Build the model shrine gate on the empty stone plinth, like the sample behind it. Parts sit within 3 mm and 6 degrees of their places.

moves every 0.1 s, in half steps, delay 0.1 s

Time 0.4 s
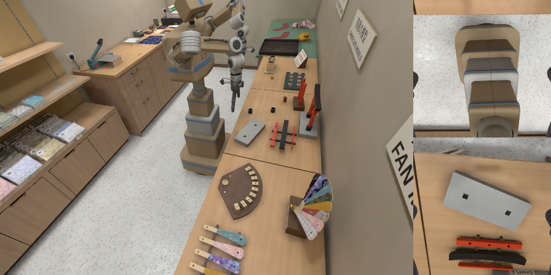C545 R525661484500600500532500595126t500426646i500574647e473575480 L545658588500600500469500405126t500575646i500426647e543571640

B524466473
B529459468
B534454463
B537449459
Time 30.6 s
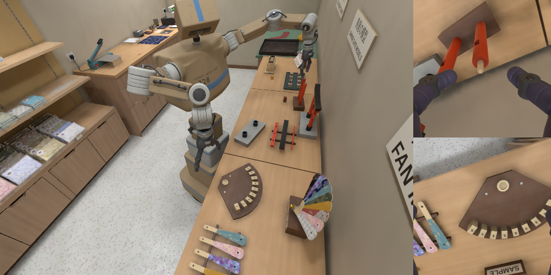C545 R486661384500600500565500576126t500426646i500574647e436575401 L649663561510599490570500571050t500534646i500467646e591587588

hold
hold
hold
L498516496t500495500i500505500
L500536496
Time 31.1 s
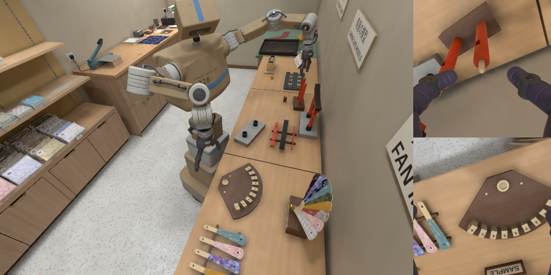C545 R485661384500600500565500576126t500426646i500574647e436575401 L648663560510599490570500571050t500534646i500467646e591587588

L501550494t500495500
L503554495t500495500i500505500
L500542496t500495500i500505500
L499526497t500495500i500505500
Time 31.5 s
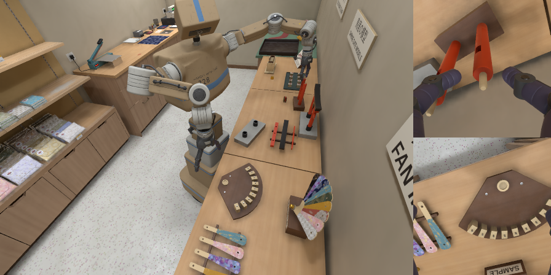C545 R486662384500600500565500576126t500426646i500574647e436575401 L649674559510599490570500571040t500528646i500472646e593593587

L498510499t500495500i500505500
Lt500495500i500505500
Lt500495500i500505500
Lt500495500i500505500
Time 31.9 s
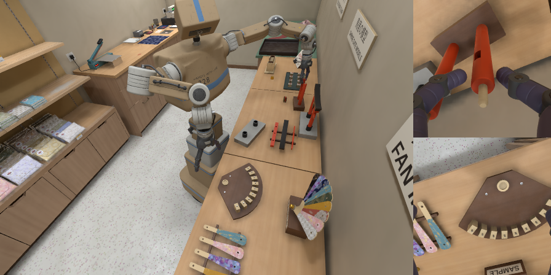C545 R485661384500600500565500576126t500426646i500574647e436575401 L650678558510599490570500571029t500522646i500477646e594595586

Lt500495500i500505500
Lt500495500i500505500
Lt500499500i500501500
L496494500t500491496i500514494
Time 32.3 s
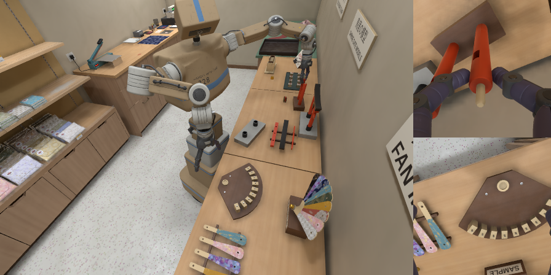C545 R485661384500600500565500576126t500426646i500574647e436575401 L650678558510599490570500571019t500517646i500481647e594595586

L496478500t500483492i500526488
L497460501t500477488i500534482
L496450500499500502500i500532483
L487448495t500478489i500533483
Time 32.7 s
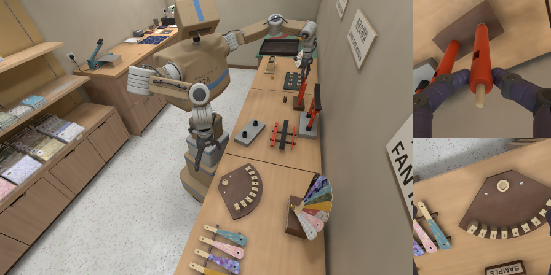C545 R486661384500600500565500576126t500426646i500574647e436575401 L650674558510599490570500571016t500515645i500483646e593593586

L469458478500502500500
L447468460500508500500
L423474442500520500500
L406478427500534500500
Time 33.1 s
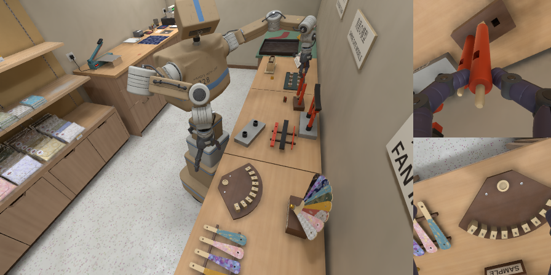C545 R486661384500600500565500576126t500426646i500574647e436575401 L644665554509599489572501569015t500515645i500483646e592589589

L398482421500548500500
L396484420500556500500e498480483
L397486418499562502500e499474469
L396486420501564503500
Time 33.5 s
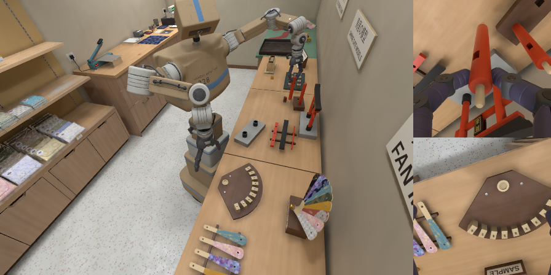C545 R485661384500600500565500576126t500426646i500574647e436575401 L624661537507599487591499542015t500515645i500483646e590586591

L395486417501564503500
L396486420498562503500
L395486417498564503500
L397486418499562502500e494474423
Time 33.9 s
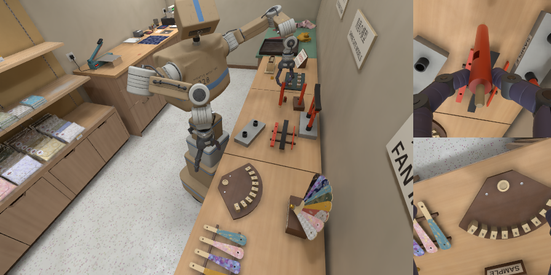C545 R485662384500600500565500576126t500426646i500574647e436575401 L599658517500599486600499491015t500515645i500483646e590581581

L397486418499562502500e487472414
L395486419499564502500e482476407
L399486419499562502500e476482405
L401488420499562502500e467484400
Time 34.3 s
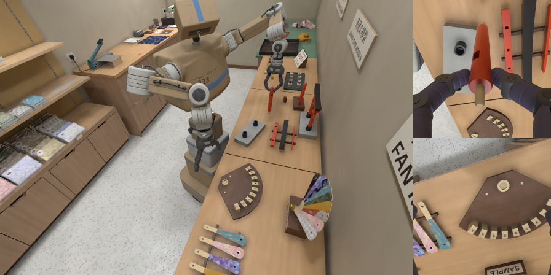C545 R485662384500600500565500576126t500426646i500574647e436575401 L577656499494599488585499447015t500515645i500483646e587575564

L400488422499562502500e458486400
L398488421499560502500e448486398
L400492422499552502500
L405500425499544502500
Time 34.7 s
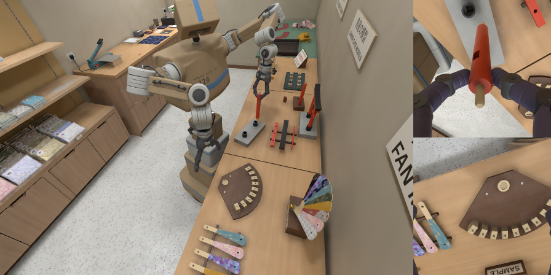C545 R485662384500600500565500576126t500426646i500574647e436575401 L555654482489599493553500415015t500515645i500483646e578571542

L419514437497530501500
L437524452497518501500
L465528473
L484528491
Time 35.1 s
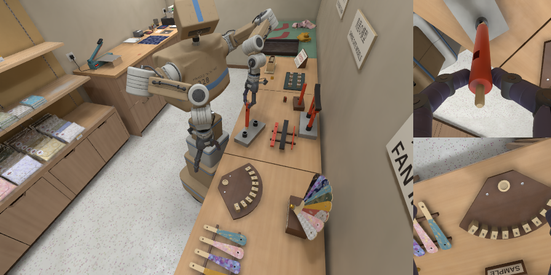C545 R485662384500600500565500576126t500426646i500574647e436575401 L539658469487599495535500406015t500515645i500483646e566573525

L497516501
hold
hold
hold
hold
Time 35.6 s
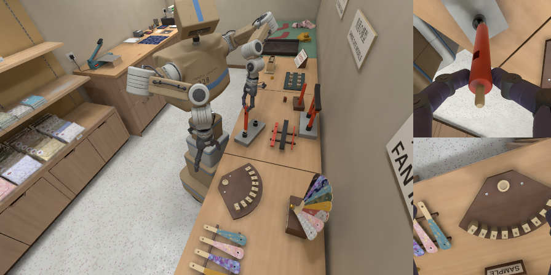C545 R485662384500600500565500576126t500426646i500574647e436575401 L538661468487599495535500406015t500515645i500483646e565575522

L500498504
L502498508
L502498508
hold
hold
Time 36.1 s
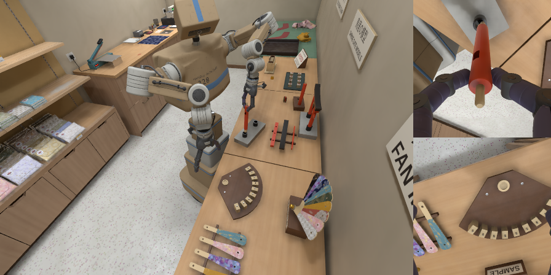C545 R485662384500600500565500576126t500426646i500574647e436575401 L538661468487599495535500406015t500515645i500483646e566575523

L498510503502502501500
L495522504504504500500
L496526502
L498524503500502500500
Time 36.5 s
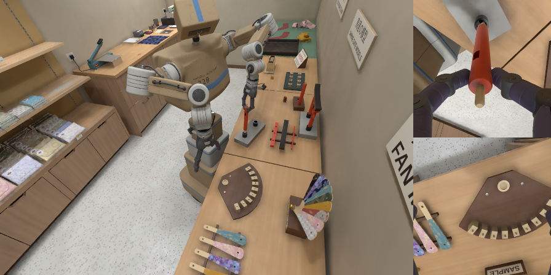C545 R485662384500600500565500576126t500426646i500574647e436575401 L538663468486599496534501406015t500515645i500483646e565577521

L500522504
L500516504
L500508504
hold
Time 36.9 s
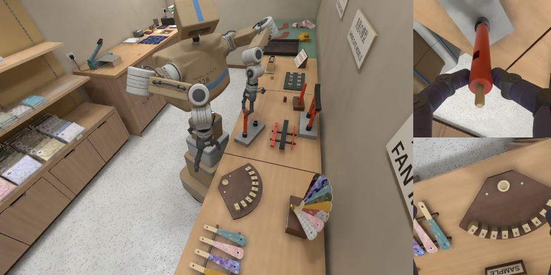C545 R485662384500600500565500576126t500426646i500574647e436575401 L538669468486599497533502406015t500515645i500483646e566580520

hold
hold
L500498504
L500502504
hold
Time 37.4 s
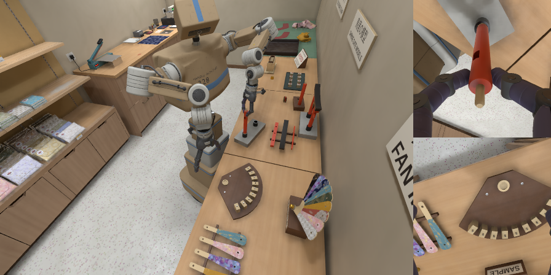C545 R485662384500600500565500576126t500426646i500574647e436575401 L538670468486599497533502406015t500515645i500483646e566580520

L501502503
L501502503
L498502503
L500498504
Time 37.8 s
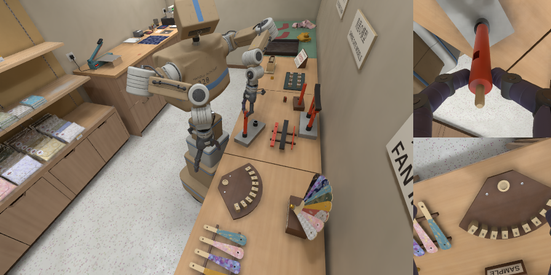C545 R485662384500600500565500576126t500426646i500574647e436575401 L538671468486599497533502406015t500515645i500483646e566581520

hold
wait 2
L498498503
hold
L498496503
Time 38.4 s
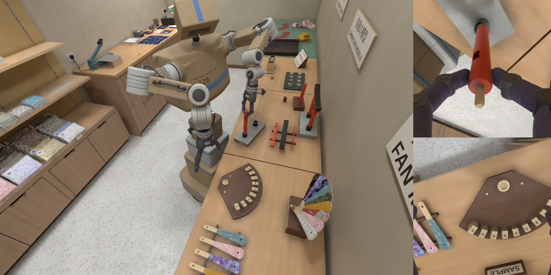C545 R485662384500600500565500576126t500426646i500574647e436575401 L538670468486599497533502406015t500515645i500483646e566581520

L498494503
L498492503
L498494503
L498498503
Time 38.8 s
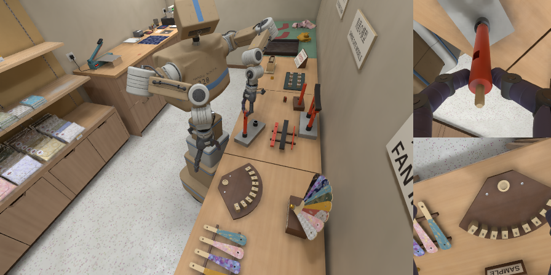C545 R485662384500600500565500576126t500426646i500574647e436575401 L538670468486599497533502406015t500515645i500483646e566581520

L500500504
L500502504
L500502504
L500502504
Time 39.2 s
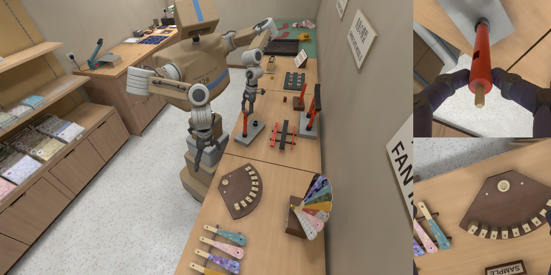C545 R485662384500600500565500576126t500426646i500574647e436575401 L537670468486599497533502406015t500515645i500483646e566581520

L500502504
L500498504
hold
L499498502
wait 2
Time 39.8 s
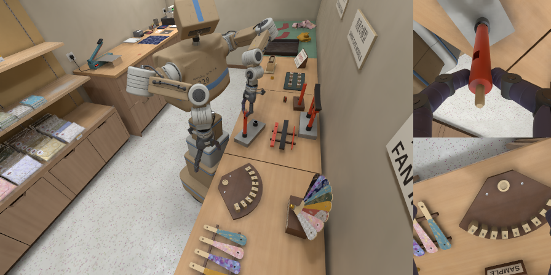C545 R485662384500600500565500576126t500426646i500574647e436575401 L537670468486599497533502406015t500515645i500483646e566581520

L500498504
hold
L500494504
L500492504
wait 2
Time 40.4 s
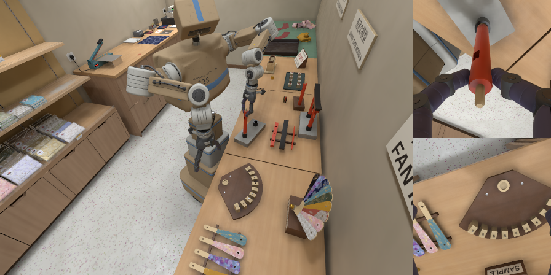C545 R485662384500600500565500576126t500426646i500574647e436575401 L537670469486599497533502406015t500515645i500483646e566581520

L501500503
L501502503
L500502504t500479490i500533482
L500502504
hold
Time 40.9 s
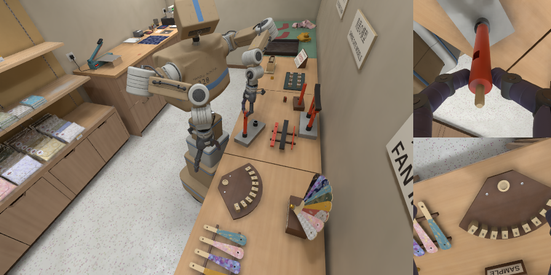C545 R485662384500600500565500576126t500426646i500574647e436575401 L538670468486599497533502406015t500515645i500483646e566581520

L498500503
L498502503
hold
L501500503
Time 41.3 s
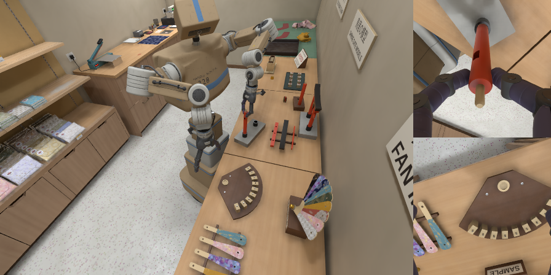C545 R485662384500600500565500576126t500426646i500574647e436575401 L537671469486599497533502406015t500515645i500483646e566582519

L502500501
L502502501
L499506502
L499508502
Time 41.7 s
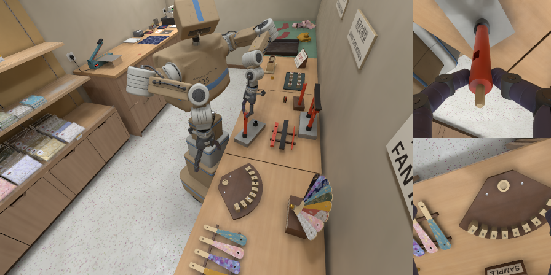C545 R485662384500600500565500576126t500426646i500574647e436575401 L538672468486599497533502406015t500515645i500483646e566582519

L501510503
L500510504
L498508503
L498508503
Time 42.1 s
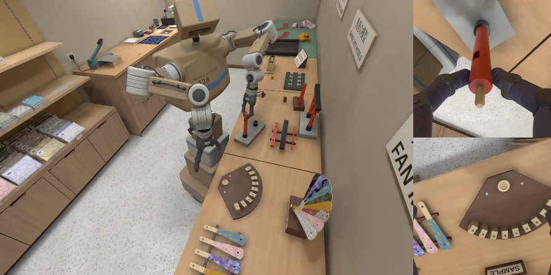C545 R485662384500600500565500576126t500426646i500574647e436575401 L538674468486599497533502406015t500515645i500483646e566584519

L500508504
L500506504
L500506504
L500506504
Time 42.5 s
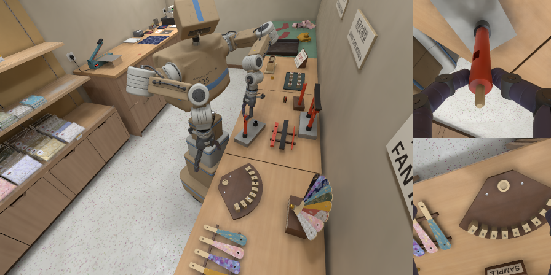C545 R485662384500600500565500576126t500426646i500574647e436575401 L538677468486599497533502406015t500515645i500483646e566585518

L500504504
hold
L498500503
hold
L500498504
hold
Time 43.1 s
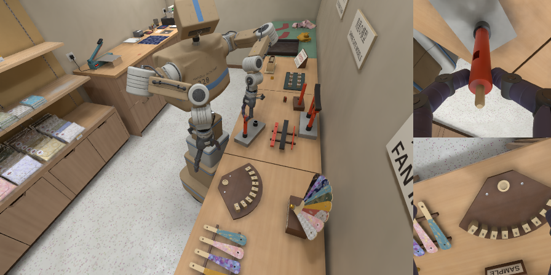C545 R485662384500600500565500576126t500426646i500574647e436575401 L538678468486599497533501406015t500515645i500483646e566586518

L501498503
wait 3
Lt500480491i500532483
Lt500490496i500517493
Lt500501500i500500501
Lt500502500i500498500
Lt500504500i500496500
Lt500512500i500488500
